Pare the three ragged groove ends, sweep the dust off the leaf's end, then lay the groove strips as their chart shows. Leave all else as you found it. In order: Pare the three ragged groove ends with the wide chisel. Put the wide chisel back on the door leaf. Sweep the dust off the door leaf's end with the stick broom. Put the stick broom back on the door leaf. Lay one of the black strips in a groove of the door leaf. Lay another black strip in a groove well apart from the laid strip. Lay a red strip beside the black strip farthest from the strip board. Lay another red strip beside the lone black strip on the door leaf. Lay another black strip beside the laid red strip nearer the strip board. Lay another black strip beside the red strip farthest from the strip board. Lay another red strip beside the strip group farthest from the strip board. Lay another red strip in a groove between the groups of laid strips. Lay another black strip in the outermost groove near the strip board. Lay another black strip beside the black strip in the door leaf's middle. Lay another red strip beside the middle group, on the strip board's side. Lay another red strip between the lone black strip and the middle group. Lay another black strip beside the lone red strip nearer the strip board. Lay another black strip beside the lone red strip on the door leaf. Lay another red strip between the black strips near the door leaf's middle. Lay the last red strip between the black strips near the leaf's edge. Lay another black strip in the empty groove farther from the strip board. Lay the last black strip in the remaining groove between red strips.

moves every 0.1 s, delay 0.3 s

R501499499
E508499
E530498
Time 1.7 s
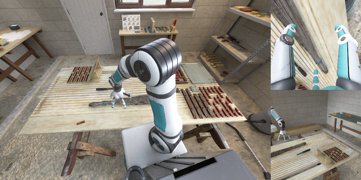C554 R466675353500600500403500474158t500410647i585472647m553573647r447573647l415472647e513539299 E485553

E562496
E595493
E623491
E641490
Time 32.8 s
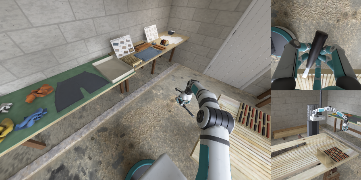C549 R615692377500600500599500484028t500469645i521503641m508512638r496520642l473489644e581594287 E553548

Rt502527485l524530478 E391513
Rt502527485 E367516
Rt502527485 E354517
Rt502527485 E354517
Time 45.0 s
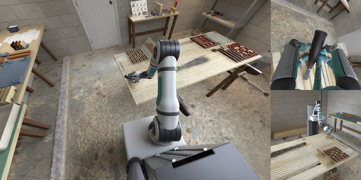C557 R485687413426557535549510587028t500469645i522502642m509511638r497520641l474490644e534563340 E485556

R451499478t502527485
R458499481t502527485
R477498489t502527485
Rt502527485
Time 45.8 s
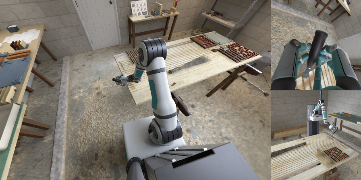C557 R456684401425557535549511587028t500469645i521503642m509511638r497520642l473490644e517559333 E485556

R501507499t502527485
R510508503t502527485
R525505510t502527485
R536502514t502527485
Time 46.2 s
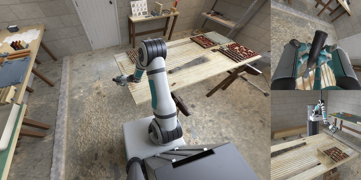C557 R456686401425556535548511587028t500469645i521503642m509511638r497520642l473490644e517559334 E485556

R540501515t502527485
R540501515t502527485
R539501515t502527485
R539501515t502527485
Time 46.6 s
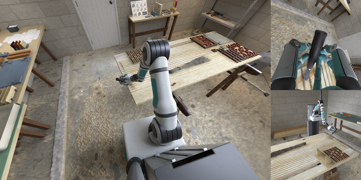C557 R467687406425557535548510587028t500468645i522502642m510511638r497520641l474490644e522561337 E485556

R539501515t502527485
R520498507t502527485
R485493492t502527485
R458491481t502527485m488485485
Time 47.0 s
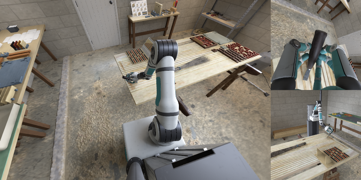C557 R483687412425557535548510587028t500468645i522502642m510511638r497520641l474490644e531563339 E485556

R450494478t502527485
R451497478t502527485
R452499478t502527485
R463502483t502527485
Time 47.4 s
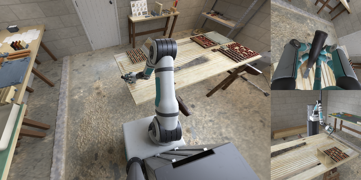C557 R474685409425557535548510587028t500469645i521503642m509511638r497520642l473490644e529561338 E485556

R483507492t502527485
R507508502t502527485
R526504510t502527485
R537502514t502527485
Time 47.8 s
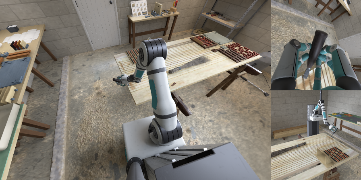C557 R456686401425557535549510587028t500469645i521503642m509511638r497520642l473490644e518559334 E485556

R541501515t502527485
R541501515t502527485
R540501515t502527485
R540501515t502527485
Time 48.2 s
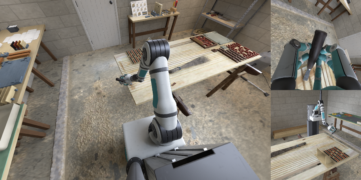C557 R466687406426557535548510587028t500468645i522502642m510511638r498520641l474490644e522561337 E485556

R540501515t502527485
R531499511t502527485
R515494504t502527485
R499487499t502527485
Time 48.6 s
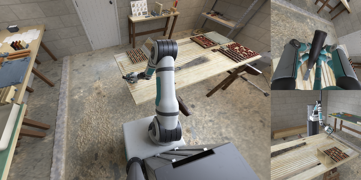C557 R483687412426557535548510587028t500468645i522502642m510511638r498520641l474490644e531563340 E485556

R488482496t502527485
R477482496500500501500t502526485m488485485
R466488496t502526485
R459494496t502526485
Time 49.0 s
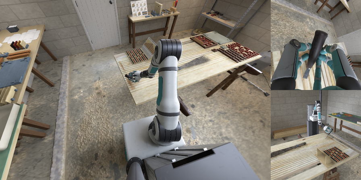C557 R486684414425557535549510587028t500469645i521503642m509511638r497520642l473490644e535562339 E485556

R456496495t502526485
R458498493t502526485
R462501491t502526485
R470503491t502526485
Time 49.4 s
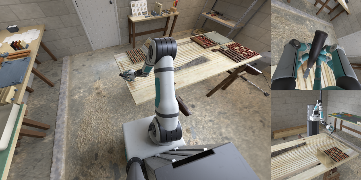C557 R471680412425556535549511587028t500469645i521503642m509511638r497520642l473490644e528559336 E485556

R480503493t502526485
R490502495t502526485
Rt502526485
R501499499t502526485
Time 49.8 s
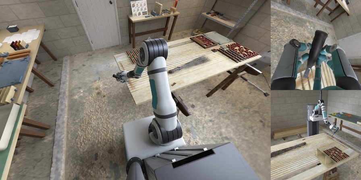C557 R456681409425556535548511587028t500469645i521503642m509511638r497520642l473490644e519559334 E485556

Rt502526485
Rt502526485
Rt502526485
Rt502526485
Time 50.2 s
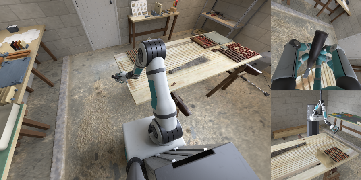C557 R454682408425556535548511587028t500469645i521503642m509511638r497520642l473490644e517560334 E485556

Rt502526485
Rt502526485
Rt502526485
R501501499500501501500t502526485
R500505500500502502500t502526485
R500507500t502526485
R501506499t502526485
R501506499500500501500t502526485
R502507499t502526485
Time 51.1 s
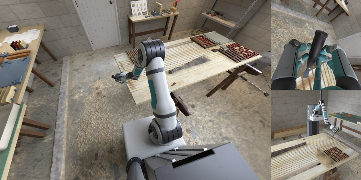C557 R453683409425555536550512586028t500469645i521503642m509511638r497520642l473490644e517561335 E485556

R513506504t502526485
R528503511t502526485
R538502515t502527485
R540501515t502527485
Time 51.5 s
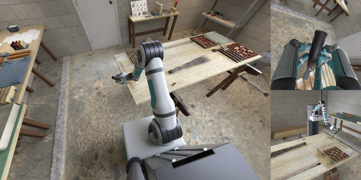C557 R454686409424555536550512586028t500469645i522502642m510511638r498520641l474490644e516563337 E485556

R540501514t502527485
R539501515t502526485
R539501515t502526485
R538501514t502526485
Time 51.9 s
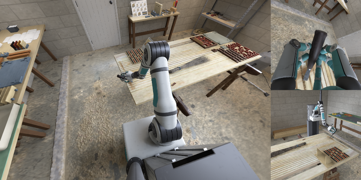C557 R469686415425555536550512586028t500469645i522502642m510511638r498520641l474490644e524565340 E485556

R514497504t502526485
R478492489t502526485
R455492480t502526485
R450495478t502526486
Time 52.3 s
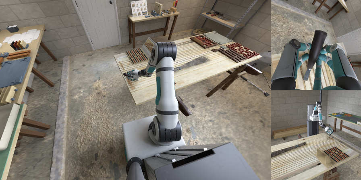C557 R482687421425555536550512586028t500468645i522502642m510511638r498520641l474490644e533567343 E485556

R451498478t502526486
R452498479t502526486
R467503485t502526486
R488509493t502526486
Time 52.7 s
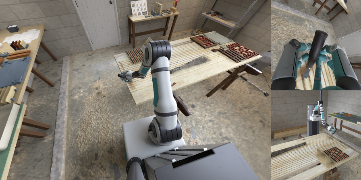C557 R465684413425555536550512586028t500469645i521503642m509511638r497520642l473490644e525563339 E485556

R511508503t502526486
R529504511t502526485
R539502515t502527485i479479491
R541502515t502527485
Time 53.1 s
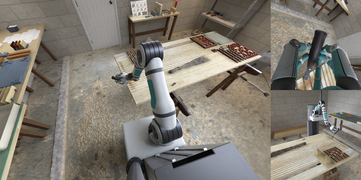C557 R454687409425555536550512586028t500468645i522502642m510511638r498520641l474490644e516563337 E485556

R540502515t502527485
R540501515t502527485
R541501515t502527485
R540501515t502527485
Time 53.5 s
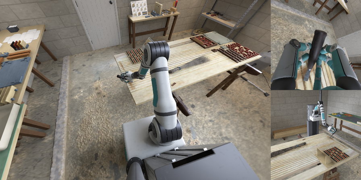C557 R468687415425555536550511586028t500468645i522502642m510511638r498520641l474490643e524565340 E485556

R514498504t502527485
R479492489t502527485
R456492480t502526485m487486485
R450495478t502526485
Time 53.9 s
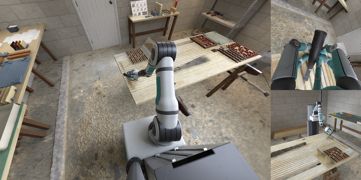C557 R483687421425555536550511586028t500468645i522502642m510511638r498520641l474490643e533567343 E485556

R451498479t502526486
R453498479t502526486
R468499485t502526486
R487499493t502526486
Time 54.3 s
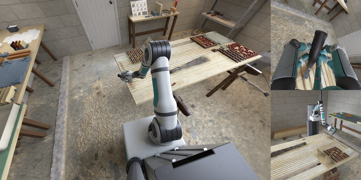C557 R465685413425555536550512586028t500469645i521503642m509511638r497520642l473490644e525564339 E485556

Rt502526486
Rt502526486
Rt502526486
Rt502526486
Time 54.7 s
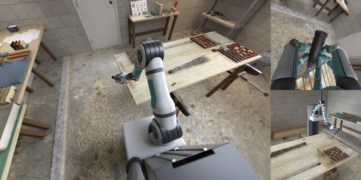C557 R453685409425555536550512586028t500469645i521503642m509511638r497520642l473490644e517563337 E485556

R501504499t502526486
R503509500t502526486i480479492
R515507506t502526486
R531503512t502526485
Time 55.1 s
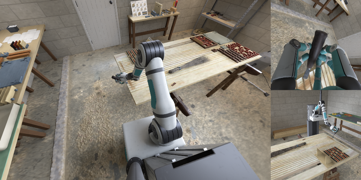C557 R453685409424555536550512586028t500469645i521503642m509511638r497520641l473490644e516563337 E485556

R539502514t502527485
R540502515t502527485
R540501515t502527485
R540501515t502527485
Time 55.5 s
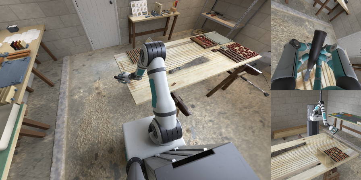C557 R461687412425555536550511586028t500468645i522502642m510511638r498520641l474490643e520564339 E485556

R539501514t502527485
R535501513t502527485
R507497501t502527485i479479491
R473492487t502527486
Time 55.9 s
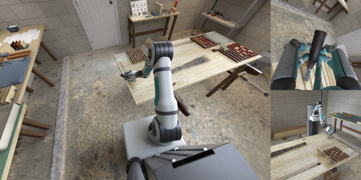C557 R478687419425555536550511586028t500468645i522502642m510511638r498520641l474490643e529566342 E485556

R453492479t502526485
R450495478t502526485
R451498478t502526486
R454499480t502526486
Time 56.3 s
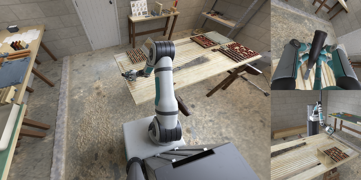C557 R477686419425555536550512586028t500469645i522502642m509511638r498520641l474490644e530565341 E485556

R471504486t502526486
R492509495t502526486
R515507505t502526486
R531504512t502526485
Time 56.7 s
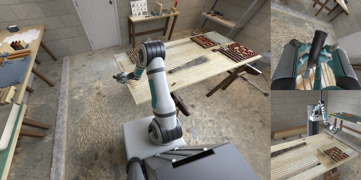C557 R454685409425555536550512586028t500469645i522503642m509511638r497520641l473490644e518563337 E485556

R540502515t502527485
R541502515t502527485
R540501515t502527485
R540501515t502527485
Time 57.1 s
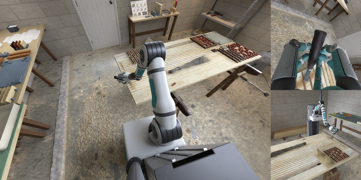C557 R461687412425555536550511586028t500468645i522502642m510511638r498520641l474490643e519565339 E485556

R541502515t502527485
R539501514t502527485
R525497509t502527485
R508492502t502527485
